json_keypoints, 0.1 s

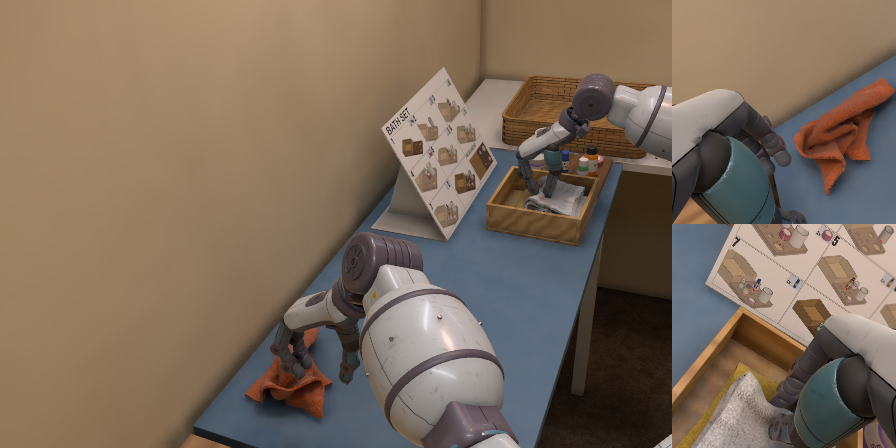R 569 -593 871, -9 1 -100, 99 -8 -9, 3, tips 20 41 154, 29 64 155, 5 65 155. L 759 193 940, 0 0 -100, -100 0 0, 52, tips 21 -22 153, 30 -94 155, 6 -94 155. Camera 343 943 1693, 38 -77 -50, -91 -40 -8
{"right": {"points": [579.3, -594.2, 990.1, 557.6, -592.0, 871.5, 580.6, -593.8, 869.5], "thumb": [19.6, 40.9, 154.1], "index": [28.7, 64.4, 155.3], "middle": [4.6, 64.7, 154.7]}, "left": {"points": [759.4, 192.7, 1060.3, 723.1, 193.1, 940.4, 794.7, 193.2, 940.1], "thumb": [20.8, -22.1, 153.3], "index": [29.7, -94.0, 155.0], "middle": [5.8, -94.1, 154.5]}}

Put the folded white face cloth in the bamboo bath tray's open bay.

{"right": {"points": [574.8, -594.0, 992.3, 559.0, -591.4, 873.0, 579.0, -593.0, 872.0], "thumb": [24.2, 69.3, 144.4], "index": [28.9, 47.6, 147.9], "middle": [6.6, 54.6, 150.7]}, "left": {"points": [759.5, 192.7, 1060.2, 723.1, 193.2, 940.3, 794.9, 193.3, 940.0], "thumb": [21.0, -21.8, 153.3], "index": [29.7, -94.1, 154.9], "middle": [5.9, -94.0, 154.5]}}
